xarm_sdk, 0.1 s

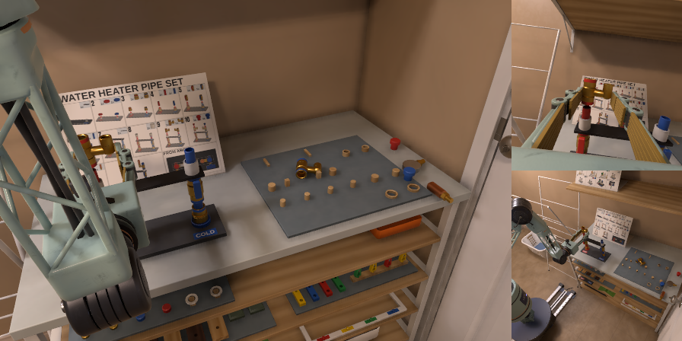R 819 281 256, 70 71 0, 71 -70 -1, 71. Base. Camera 386 -260 623, 75 35 -55, 40 -92 -4
arm.set_servo_cartesian([818.9, 280.5, 255.7, -85.5, -89.5, -49.1])
arm.set_gripper_position(344)
base.move(0.0, 0.0, 0.0)

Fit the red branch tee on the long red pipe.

arm.set_servo_cartesian([818.7, 280.1, 255.8, -38.6, -89.3, -95.5])
arm.set_gripper_position(297)
base.move(0.1, 0.1, 0.0)
